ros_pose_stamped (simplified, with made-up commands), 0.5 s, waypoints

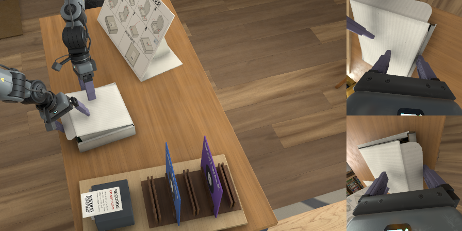R 315 -219 77, 27 34 -90, -55 -71 -44, 94. L 285 -97 77, 28 -28 -92, -79 47 -39, 70. Base. Camera 995 -760 1181, -29 52 -80, 87 49 1
right_pose: {position: {x: 0.3150, y: -0.2194, z: 0.0768}, orientation: {x: -0.921, y: 0.318, z: -0.074, w: 0.213}}
right_gripper: {position: 0.0936}
left_pose: {position: {x: 0.2851, y: -0.0973, z: 0.0768}, orientation: {x: -0.473, y: 0.857, z: -0.196, w: 0.057}}
left_gripper: {position: 0.0697}
base: {forward: 0.0000, left: 0.0000, turn_left: 0.000}

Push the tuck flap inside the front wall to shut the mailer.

right_pose: {position: {x: 0.3183, y: -0.2170, z: 0.0957}, orientation: {x: -0.927, y: 0.322, z: -0.062, w: 0.183}}
right_gripper: {position: 0.0940}
left_pose: {position: {x: 0.2866, y: -0.0979, z: 0.0668}, orientation: {x: -0.473, y: 0.854, z: -0.208, w: 0.060}}
left_gripper: {position: 0.0705}
base: {forward: 0.0005, left: 0.0002, turn_left: 0.000}
